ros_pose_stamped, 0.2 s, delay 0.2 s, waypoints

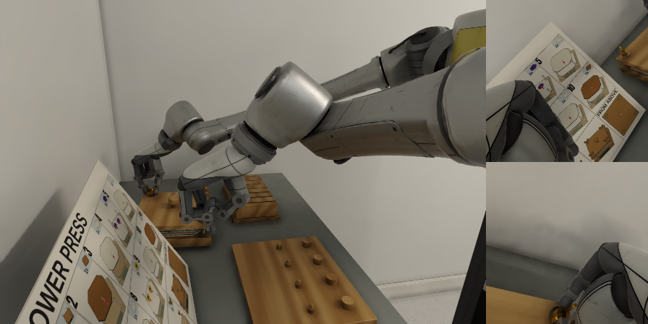R 821 -247 85, 1 0 -100, 95 -31 1, 5, tips 16 34 134, 17 64 135, 7 48 69, -11 46 62. L 626 140 193, 0 0 -100, -99 17 0, 0, tips 23 -48 87, 19 -51 134, 6 -47 81, -11 -44 72. Base. Camera 599 571 454, -5 -94 -33, -100 5 2
right_pose: {position: {x: 0.8205, y: -0.2466, z: 0.0853}, orientation: {x: 0.810, y: 0.587, z: 0.003, w: 0.002}}
right_gripper: {position: 0.0053}
right_thumb: {thumb_x: 0.0158, thumb_y: 0.0342, thumb_z: 0.1344}
right_index: {index_x: 0.0174, index_y: 0.0638, index_z: 0.1352}
right_middle: {middle_x: 0.0069, middle_y: 0.0477, middle_z: 0.0695}
right_ring: {ring_x: -0.0107, ring_y: 0.0456, ring_z: 0.0615}
left_pose: {position: {x: 0.6259, y: 0.1395, z: 0.1928}, orientation: {x: 0.644, y: -0.765, z: 0.002, w: 0.000}}
left_gripper: {position: 0.0000}
left_thumb: {thumb_x: 0.0225, thumb_y: -0.0478, thumb_z: 0.0868}
left_index: {index_x: 0.0188, index_y: -0.0510, index_z: 0.1343}
left_middle: {middle_x: 0.0062, middle_y: -0.0470, middle_z: 0.0807}
left_ring: {ring_x: -0.0112, ring_y: -0.0437, ring_z: 0.0717}
base: {forward: 0.0000, left: 0.0000, turn_left: 0.000}

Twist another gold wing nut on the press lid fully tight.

right_pose: {position: {x: 0.8208, y: -0.2454, z: 0.1092}, orientation: {x: 0.781, y: 0.625, z: 0.003, w: 0.001}}
right_gripper: {position: 0.0116}
right_thumb: {thumb_x: 0.0147, thumb_y: 0.0300, thumb_z: 0.1343}
right_index: {index_x: 0.0163, index_y: 0.0678, index_z: 0.1349}
right_middle: {middle_x: 0.0069, middle_y: 0.0478, middle_z: 0.0711}
right_ring: {ring_x: -0.0107, ring_y: 0.0446, ring_z: 0.0627}
left_pose: {position: {x: 0.6261, y: 0.1393, z: 0.1929}, orientation: {x: 0.644, y: -0.765, z: 0.003, w: -0.002}}
left_thumb: {thumb_x: 0.0228, thumb_y: -0.0473, thumb_z: 0.0864}
left_index: {index_x: 0.0185, index_y: -0.0520, index_z: 0.1349}
left_middle: {middle_x: 0.0062, middle_y: -0.0470, middle_z: 0.0806}
left_ring: {ring_x: -0.0113, ring_y: -0.0435, ring_z: 0.0723}
